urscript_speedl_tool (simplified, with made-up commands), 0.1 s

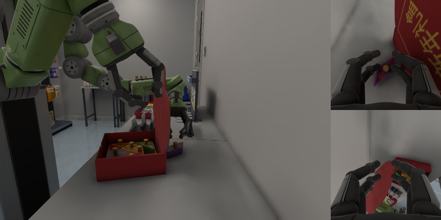R -39 54 384, 44 85 29, -85 50 -17, 24, tips 18 -20 146, 18 20 147, -18 20 147, -18 -20 146. L 40 235 634, -3 65 -76, -100 0 4, 25, tips 18 20 146, 18 -20 147, -18 -21 147, -18 20 146. Base. Camera 1083, 0 23 97, 100 -1 0

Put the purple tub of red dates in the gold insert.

right: speedl(in_tool([0.000, 0.000, 0.000, 0.00, 0.00, 0.00]), a=5)
right: rq_move(207)
right: set_thumb([0.000, 0.000, 0.000])
right: set_index([0.000, 0.000, 0.000])
right: set_middle([0.000, 0.000, 0.000])
right: set_ring([0.000, 0.000, 0.000])
left: speedl(in_tool([-0.025, 0.001, 0.029, 0.00, 0.00, 0.00]), a=5)
left: rq_move(205)
left: set_thumb([0.000, 0.000, 0.000])
left: set_index([0.000, 0.000, 0.000])
left: set_middle([0.000, 0.000, 0.000])
left: set_ring([0.000, 0.000, 0.000])
set_base([0.000, 0.000, 0.00])
